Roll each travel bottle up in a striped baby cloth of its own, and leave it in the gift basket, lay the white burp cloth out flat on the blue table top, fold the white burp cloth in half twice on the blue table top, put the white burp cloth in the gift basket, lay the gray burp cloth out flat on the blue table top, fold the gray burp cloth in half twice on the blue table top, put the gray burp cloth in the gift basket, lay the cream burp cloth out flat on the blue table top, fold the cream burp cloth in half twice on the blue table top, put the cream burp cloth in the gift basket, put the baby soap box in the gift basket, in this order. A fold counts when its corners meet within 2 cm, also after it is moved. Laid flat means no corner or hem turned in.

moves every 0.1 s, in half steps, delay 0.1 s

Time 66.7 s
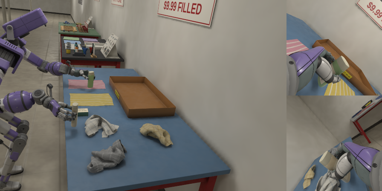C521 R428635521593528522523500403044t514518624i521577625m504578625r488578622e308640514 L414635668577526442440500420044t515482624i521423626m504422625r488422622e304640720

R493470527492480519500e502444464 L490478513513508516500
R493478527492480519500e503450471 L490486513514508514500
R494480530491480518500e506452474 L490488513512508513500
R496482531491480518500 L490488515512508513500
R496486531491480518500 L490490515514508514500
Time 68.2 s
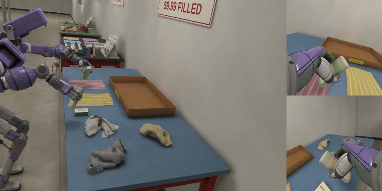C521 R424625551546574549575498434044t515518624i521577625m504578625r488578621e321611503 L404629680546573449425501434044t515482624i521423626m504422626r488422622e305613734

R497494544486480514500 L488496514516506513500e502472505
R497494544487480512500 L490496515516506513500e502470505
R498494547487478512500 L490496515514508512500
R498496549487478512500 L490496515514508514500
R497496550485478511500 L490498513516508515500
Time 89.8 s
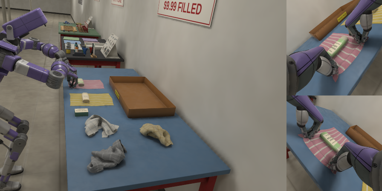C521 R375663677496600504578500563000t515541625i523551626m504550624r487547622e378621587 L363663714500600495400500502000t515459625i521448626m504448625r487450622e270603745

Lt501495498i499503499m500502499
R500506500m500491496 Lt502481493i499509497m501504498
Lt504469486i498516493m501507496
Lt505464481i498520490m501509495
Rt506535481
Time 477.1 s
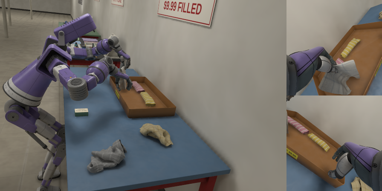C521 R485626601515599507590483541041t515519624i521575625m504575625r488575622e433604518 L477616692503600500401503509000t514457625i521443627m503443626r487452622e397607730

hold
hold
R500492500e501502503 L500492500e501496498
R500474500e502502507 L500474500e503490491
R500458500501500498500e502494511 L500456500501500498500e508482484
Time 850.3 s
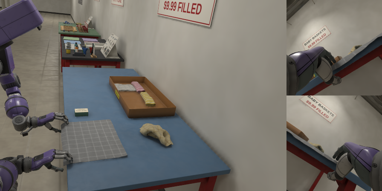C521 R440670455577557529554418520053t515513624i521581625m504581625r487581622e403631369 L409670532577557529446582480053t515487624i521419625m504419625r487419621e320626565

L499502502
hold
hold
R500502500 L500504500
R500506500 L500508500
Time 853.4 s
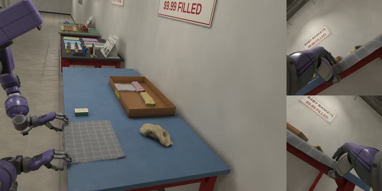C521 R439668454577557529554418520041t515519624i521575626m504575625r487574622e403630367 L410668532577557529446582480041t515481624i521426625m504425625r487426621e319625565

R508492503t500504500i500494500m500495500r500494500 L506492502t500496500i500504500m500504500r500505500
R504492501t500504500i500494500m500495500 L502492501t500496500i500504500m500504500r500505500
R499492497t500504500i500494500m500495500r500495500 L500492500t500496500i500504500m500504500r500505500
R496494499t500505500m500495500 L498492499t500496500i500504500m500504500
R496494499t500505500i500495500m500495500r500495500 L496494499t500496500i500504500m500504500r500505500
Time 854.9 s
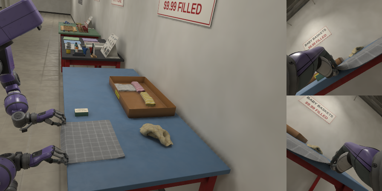C521 R438664453577557529554418520000t515539624i521553626m504554625r487550621e403628366 L409664531577557529446582480002t516462625i521445625m504445625r487448622e318623567

Rm500496500 Lt499495500i500505500m500505500r500505500
Rt500497500m500495500 Lt500494500i500506500m500505500
Rt500503500i500499500m500500499 Lt500492499i500506498m501506499
Rt501510498i499495499m500499499r500501500 Lt500493499i499504499m501503499
Rt502516495i499491497m500498498 Lt501486495i499508497m501505497
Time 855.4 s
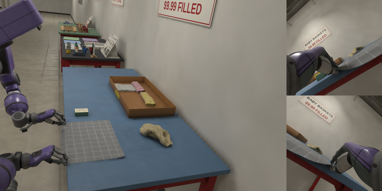C521 R438664453577557529554418520000t515539624i521554625m504550625r487547622e403628366 L409664531577557529446582480000t514462626i521449626m504449627r487453622e318623567

Rt502517493i499491496m500496498r500500499 Lt502479493i499511496m500507497
Rm500496498r500499500 Lt503476491i498513495m500508496
Li498513495
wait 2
Ri500491497
Lt503478491
L500504500t502484494i498507497m501503497r500497500
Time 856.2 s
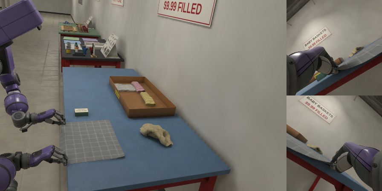C521 R438664453577557529554418520000t516541623i521553625m504549624r487547622e403628366 L409664531577557529446582480000t514460626i522449626m503450626r487453622e318623567

Rt501515494 L500506500t501492497i499503498m501501498r500496500
L500508500t501503499i499493500m501493500r500493499
L500508500t502497499i500497500m501498500r500496500
L502508501t502503499i500489500m501493500r500492500
L502506501t501501499i500495499m500498500r500496501
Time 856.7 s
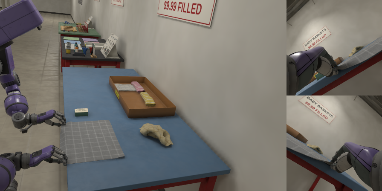C521 R438664453577557529554418520000t516541623i522553625m504549624r487547622e403628366 L409666531577557529446582480004t515462625i521442626m504444625r487444621e318623566

L502506501t500507499i499491498m500492500r500492500
L499506502t500503500i500499500m500497500r500497500
L499506502t500508501i500495501m500493500r500493500
L498506499t500505500m500496500
L498506499t500509500i500492500m500491500r500491500
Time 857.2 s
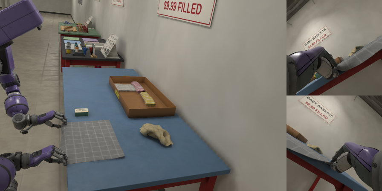C521 R438664453577557529554418520000t516541623i522553625m504549624r487547622e403628366 L409667532577557529446582480019t515470625i521436625m504436625r487436622e318624566

L498506499t500502500i500499500m500499500r500498500
L498506499t500506500i500495500m500495500r500495500
L498508499t500503500i500498500m500498500r501498500
L498508499t500508500i500492500m500492500r500492500
Lt500507500i500493500m500493500
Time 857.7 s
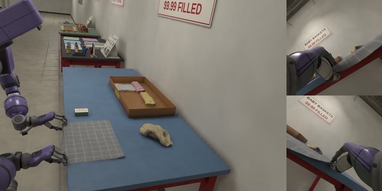C521 R438664453577557529554418520000t516541623i522553625m504549624r487547622e403628366 L408669532577557529446582480034t515477624i521429626m504429625r488428622e318625565

Li500494500m500494500r500495500
L500502500i500498500m500498500
hold
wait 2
Lt500501500i500499500m500499500r500499500
L500504500
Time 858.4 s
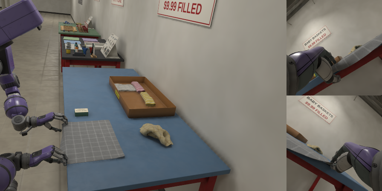C521 R438664453577557529554418520000t516541623i522553625m504549624r487547622e403628366 L408669531577557529446582480044t515483624i521424626m504423625r487423622e318625565

L500506500
hold
L500502500
L500504500
L502504501
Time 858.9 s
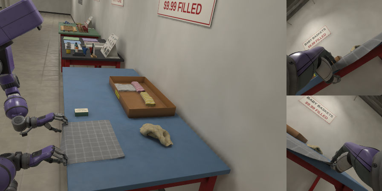C521 R438664453577557529554418520000t516541623i522553625m504549624r487547622e403628366 L408670531577557529446582480046t515483624i521422626m504422625r487423622e318625565

L504504501m500501500
hold
L506502502
L507502505i500502500m500502500
L509504505
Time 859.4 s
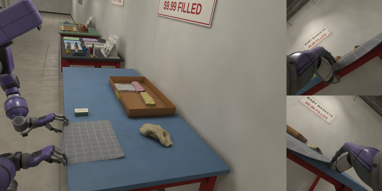C521 R438664453577557529554418520000t516541623i522553625m504549624r487547622e403628366 L410670532577557529447582480047t515483624i521422626m504422625r487423622e319626564

hold
L506502502m500503500
hold
Li500503499
hold
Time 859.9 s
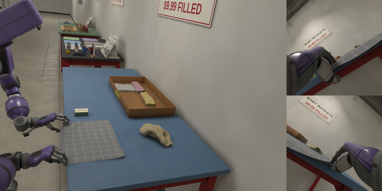C521 R438664453577557529554418520000t516541623i522553625m504549624r487547622e403628366 L411670532577557529447582480046t515483624i521423625m504423625r487423622e319626564

Lm500503499
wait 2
Li500500501m500501500r500501500
L503500497t500495500i500502501m500502500r500505500
L504496495t500499500i500501500m500502500r500501500
L505494493t500495500i500503500r500504500
L505496491t500499500m501500500r500501500
L506498489t500501500i500501500m500501500r500499500
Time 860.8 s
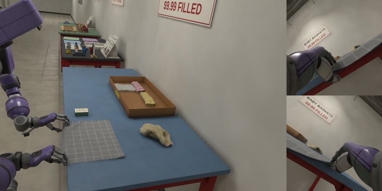C521 R438664453577557529554418520000t516541623i522553625m504549624r487547622e403628366 L411670531577557529446582480041t515480624i521425625m504424625r487426622e320627564

L508498490t500501500i500501500m500502500r500498500
L507498492r500499500
L505498491t500499500i500502500m500502500r500501500
L506498489t500495500i500503500m500501500r500506500
L506498489t500499500i500501500m500501500r500501500
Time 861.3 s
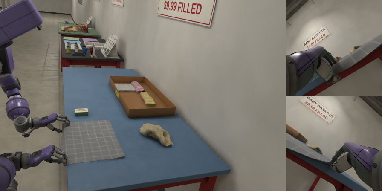C521 R438664453577557529554418520000t516541623i522553625m504549624r487547622e403628366 L413669529577557529446582480039t515480624i521427625m504426625r487426622e321629563

L505496491t500495499i500503499m500501500r500505500
L501494496t501490498i500507499m500504500r500504500
L499492497t501484496i500510498m500505499
L498490499m500505499r500503500
L498490499t500496500i500502500r500503500
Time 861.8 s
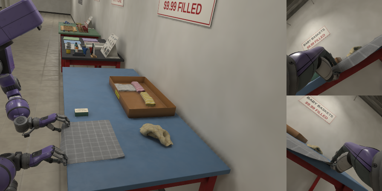C521 R438664453577557529554418520000t516541623i522553625m504549624r487547622e403628366 L413668527577557529446582480020t515468622i521436624m504431625r487433622e321629562

L500490500t500501501i500499501m500501500r500503500
L499492502r500503500
L497496508t500499500i500501500m500501500r500503500
L496498511m500502500
L494498511
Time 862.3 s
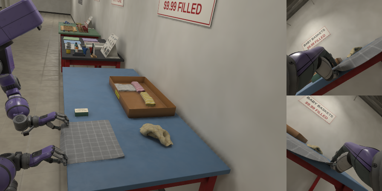C521 R438664453577557529554418520000t516541623i522553625m504549624r487547622e403628366 L413666528577557529446582480018t515468623i521437624m504433624r487437622e320627563

L494498511i500501500r500501500
L496500511t500499500m500501500r500501500
L496500511t500497500i500502500m500501500r500501500
L494500511t500498500i500501500r500501500
L494498511t499505502i500497501m500500501r500496500
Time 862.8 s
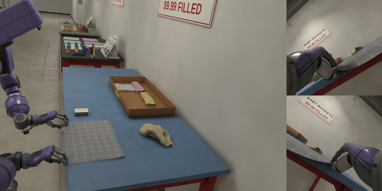C521 R438664453577557529554418520000t516541623i522553625m504549624r487547622e403628366 L411665531577557529446582480013t516465623i521439624m504435624r488439622e319625565

L497500508t499507502
hold
Lt500502500
hold
hold
hold
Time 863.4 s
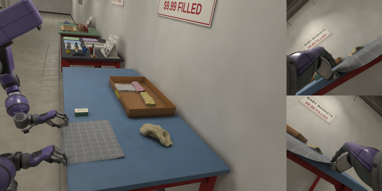C521 R438664453577557529554418520000t516541623i522553625m504549624r487547622e403628366 L411665532577557529446582480021t515472624i521435625m504435625r487435622e318624566

L498498499t500497500i500503500m500503500r500503500
Lt501495499i500502500m500501500r500506500
L496496499t500498500m500502500r500502500
L496496499t500496500i500505500m500505500r500505500
L496496499
Lt500496500i500505500m500505500r500506500
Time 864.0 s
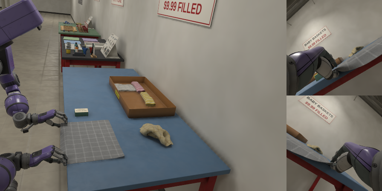C521 R438664453577557529554418520000t516541623i522553625m504549624r487547622e403628366 L410664531577557529446582480009t515466624i521441625m504441625r487442622e318624566

L498498499t500496500i500505500m500505500r500506500
L496498499t500496500i500505500m500505500r500506500
Lt500496500i500506500m500505500r500506500
Lt500496500i500506500m500505500r500506500
Lt500495500i500506499m500505500
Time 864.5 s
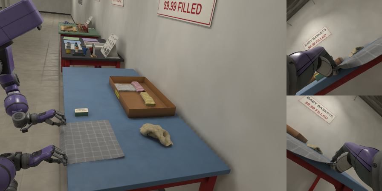C521 R438664453577557529554418520000t516541623i522553625m504549624r487547622e403628366 L409664531577557529446582480000t515462625i521448626m504447626r487451622e318623566

Lt500494500i500506498m500506499
Lt500493499i500503499m500503498
Lt501488496i499507497m500505497
Lt502482493i498511495m500507496
Lt502479492i498514495m501507497
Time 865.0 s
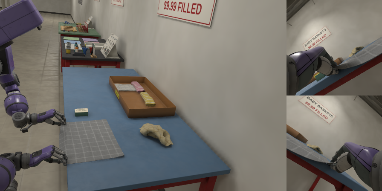C521 R438664453577557529554418520000t516541623i522553625m504549624r487547622e403628366 L409664531577557529446582480000t515461625i521449626m504450625r487453622e318623566

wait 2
Lt502480492m500506497
hold
L500502500t502482493i498511495m500505497r500499500
L500504500t501490496i498504498m500500499r500495500
L497506501t500499499i499497500m500496500r500492500
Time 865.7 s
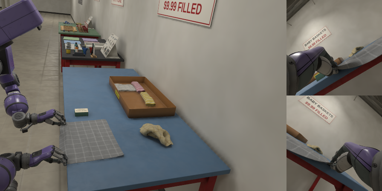C521 R438664453577557529554418520000t516541623i522553625m504549624r487547622e403628366 L409664531577557529446582480000t515460625i523449626m504449625r487451622e318624566

L497506501t500506500i499490501m500491500r500491500
L498506499t501504500i499495499m500495500
L500506500t501508500i499492499m500492500r500492500
L498506499t500503500i500497499m500497500r500496500
L498506499t500507500i500494500m500494500r500493500
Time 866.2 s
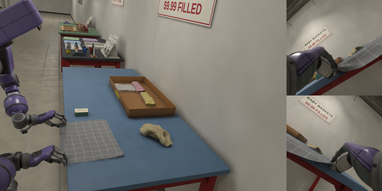C521 R438664453577557529554418520000t516541623i522553625m504549624r487547622e403628366 L409666531577557529446582480013t515467624i521439625m504439625r487439622e317624565

L498506499t500504500r500496500
L498506499t500507500i500494500m500494500r500494500
L498506499t500504500i500496500
L498506499t500506500i500494500m500494500r500494500
L498508499
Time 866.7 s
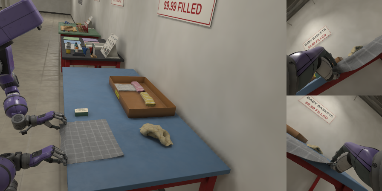C521 R438664453577557529554418520000t516541623i522553625m504549624r487547622e403628366 L408668531577557529446582480027t515474624i521432625m504432625r487431622e317625565

L498508499t500506500i500494500m500494500r500494500
L498506499
L498506499t500506500i500494500m500494500r500494500
L498508499i500496500m500496500r500496500
L496508499t500506500i500494500m500494500r500494500
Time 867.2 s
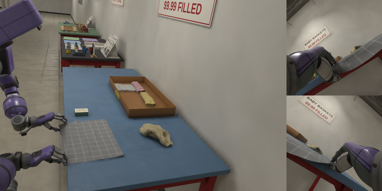C521 R438664453577557529554418520000t516541623i522553625m504549624r487547622e403628366 L408670531577557529446582480043t515482624i521424625m504424625r487423622e317626564

hold
hold
hold
hold
hold
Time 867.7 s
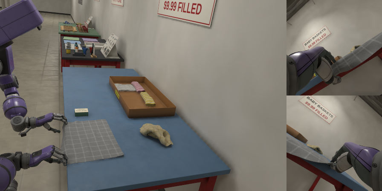C521 R438664453577557529554418520000t516541623i522553625m504549624r487547622e403628366 L407670531577557529446582480051t515486624i521420625m504420625r487419622e317626564

hold
hold
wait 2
L500502500
L500504500
L500506500
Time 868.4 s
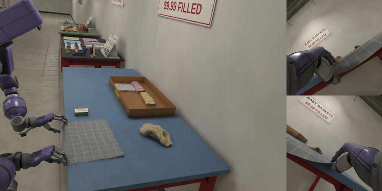C521 R438664453577557529554418520000t516541623i522553625m504549624r487547622e403628366 L407670531577557529446582480051t515486624i521420625m504420625r487419622e317626564

hold
L500504500499500502500t500501500
L502502501498500506500
L504500501496500511500
L506498502493500519500
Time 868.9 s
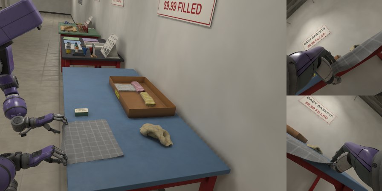C521 R438664453577557529554418520000t516541623i522553625m504549624r487547622e403628366 L408671531575561528443580479053t515487624i521419625m504418625r487419622e317625564

L505498504492500523500
L507498505490500526500i500501501
L509498505490500528500
L511500504490500528500m500503501
L511500504489500530500i500503500
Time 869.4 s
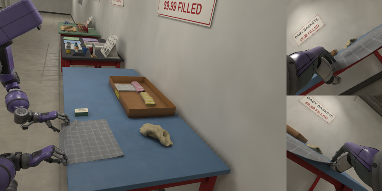C521 R438664453577557529553418520000t516541623i522553625m504549624r487547622e403628366 L409669531558578522427562473055t515487624i521417626m504416625r487419622e318620568

L511502506489500530500i500504500m501505501
L512504507487500529500m501506500
L514506507486500531500
L514508507488500532500i500504500m500506500
L512510507488500534500
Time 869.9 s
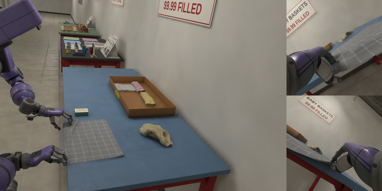C521 R438663453577557529553418520000t516541623i522553625m504549624r487547622e403628366 L411667532541590515416544468053t515487624i521419626m505419624r487419622e322615572

L512512509488500534500i500503499m500504501
L512514509488500532500m500503502
L510516508489500530500m500501502
L508518507490500526500i500499501m499498503
L508520507492500523500i500497501m499495504
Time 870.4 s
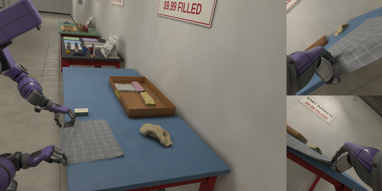C521 R438663453577557529553418520000t516541623i522553625m504549624r487547622e403628366 L414665533522597508409523466047t515487624i521424624m504427623r487419622e327612575

L504522506m499492504
L502522505i500494501m500491504
Li500494501m500489504
Li500494501m500488504
Lm499488504
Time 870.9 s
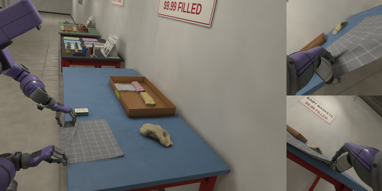C521 R438663453577557529553418520000t516541623i522553625m504549624r487547622e403628366 L414665533518598506408519466050t515487624i521419625m504423624r487419622e329612575

Lm499488504
Lm499489504
hold
Lm499491504
Li501500500
L499522502497500509500
Li500501500m500493503
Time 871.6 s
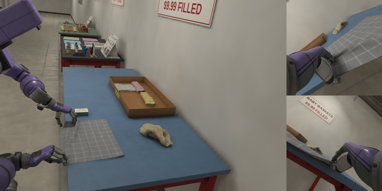C521 R438663453577557529553418520000t516541623i522553625m504549624r487547622e403628366 L414665533518598507408520466055t515487624i521417626m504417625r487419622e329612575

Li500502500m500494503
L497516503
L496506500497500509500i500502500
L496502500497500509500m500496503
hold
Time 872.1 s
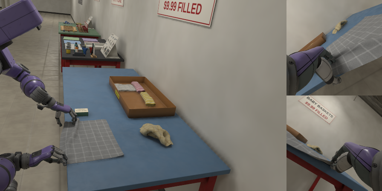C521 R438664453577557529554418520000t516541623i522553625m504549624r487547622e403629366 L414664533516599506407517466055t515487624i521419626m504414627r487419622e329612575

L501504503495500507500m500500501
L505506504m500501500
L509506505497498508500m500502499
L511506506497498508500m500502499
L511504506497500508500
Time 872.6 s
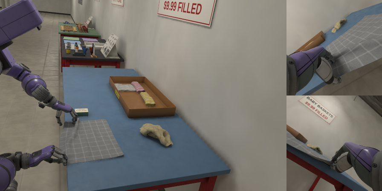C521 R438663453577557529554418520000t516541623i522553625m504549624r487547622e403628366 L415664534512599504407512465053t515487624i521419626m504418626r487419622e331612575

L511504506497500508500m499500500
L509504503
hold
hold
L499504502
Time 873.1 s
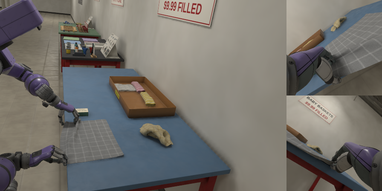C521 R438663453577557529554418520000t516541623i522553625m504549624r487547622e403628366 L416664535509600503407509465052t515487624i521419626m504420625r487419622e333612575

L496502500501500498500
L492498499503500492500
L489494496504500489500m501498500
L489492496505500487500m501500500
L489500496506500483500m500501499
L489506496509500476500
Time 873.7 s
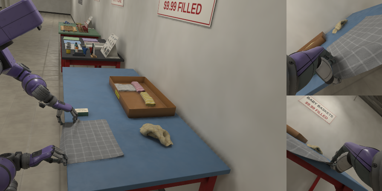C521 R438664453577557529554418520000t516541623i522553625m504549624r487547622e403628366 L414663534519598507408521466053t515487624i521419626m504418626r487419622e328611575

L488510493510500472500
L488510493510500472500
L487510495510500472500
L487510495510500474500
L487512495510500472500e483516487
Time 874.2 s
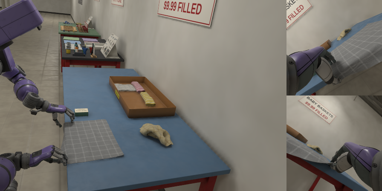C521 R438664453577557529554418520000t516541623i522553625m504549624r487547622e403628366 L412665533541590515416544469053t515487624i521419626m504419625r487419622e320615572

L489512494510500472500
L491512495510500472500
L494512498510500474500
L494514498510500474500
L494514498510500474500
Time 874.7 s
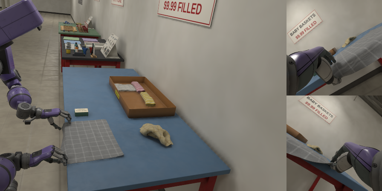C521 R438664453577557529554418520000t516541623i522553625m504549624r487547622e403629366 L410667532561576523429565474053t515487624i521419626m504419625r487419622e317620568

L494514498510500474500
L494512498509500476500t500499500
L496512499509500476500m500501500
L497514497509500476500
L497508497506500485500
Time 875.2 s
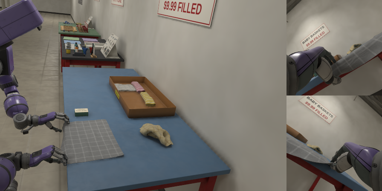C521 R438664453577557529554418520000t516541623i522553625m504549624r487547622e403629366 L410670532577557528446582480052t515487624i521419626m504419625r487419622e316627563

hold
hold
hold
hold
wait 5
L500498500499500504500
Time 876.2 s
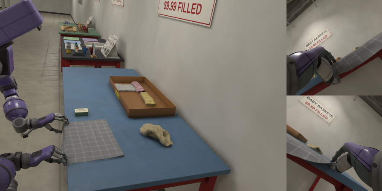C521 R438664453577557529554418520000t516541623i522553625m504549624r487547622e403629366 L409670532579553529450585481052t515486624i521419626m504420625r487419622e316628562

L499496502497500509500t500501500
L499490502494500515500
L499488502492500521500
L501484503490500526500
L503484503489500530500e507466526
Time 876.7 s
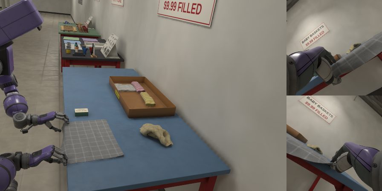C521 R438664453577557529554418520000t516541623i522553625m504549624r487547622e403629366 L409668532570567526438575477052t515487624i521419626m504420625r487419622e315623566

L506484502488500532500
L508484503488500534500
L511484506488500534500
L512486507488500532500
L514488507488500532500m500499500
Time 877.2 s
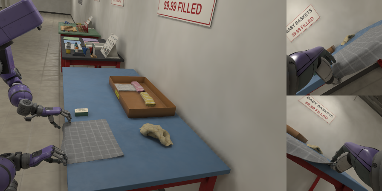C521 R438664453577557529554418520000t516541623i522553625m504549624r487547622e403629366 L410665533547586517419550470052t515487624i521419626m504420625r487419622e319615572

L517486506488500532500
L517484506488500534500
L517486506488500534500t500499500
L517486506488500532500m500501500
L519486507488500532500i500501500m500502500r500501500
